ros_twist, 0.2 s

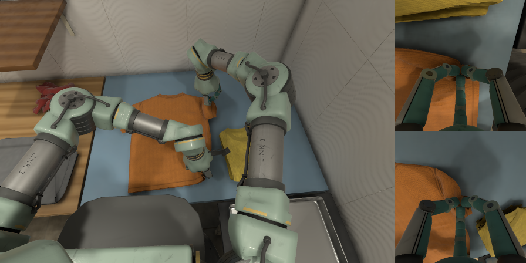R 639 -215 74, 7 -16 -99, -70 -71 7, 2, tips 0 -9 144, 7 5 143, -7 5 143. L 359 -173 30, 1 -17 -98, -84 -54 8, 2, tips 0 10 143, 8 -4 142, -8 -4 142. Base. Camera 93 -147 729, 52 -1 -86, -3 -100 0

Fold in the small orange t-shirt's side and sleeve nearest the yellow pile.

right_twist: {linear: {x: -0.006, y: 0.073, z: 0.044}, angular: {x: -0.25, y: -0.06, z: 0.00}}
right_gripper: {position: 0.024}
right_thumb: {thumb_x: 0.000, thumb_y: 0.000, thumb_z: 0.000}
right_index: {index_x: 0.000, index_y: 0.000, index_z: 0.000}
right_middle: {middle_x: 0.000, middle_y: 0.000, middle_z: 0.000}
left_twist: {linear: {x: -0.003, y: 0.016, z: 0.019}, angular: {x: -0.28, y: -0.03, z: 0.00}}
left_gripper: {position: 0.020}
left_thumb: {thumb_x: 0.000, thumb_y: 0.000, thumb_z: 0.000}
left_index: {index_x: 0.000, index_y: 0.000, index_z: 0.000}
left_middle: {middle_x: 0.000, middle_y: 0.000, middle_z: 0.000}
cmd_vel: {linear: {x: 0.000, y: 0.000}, angular: {z: 0.00}}
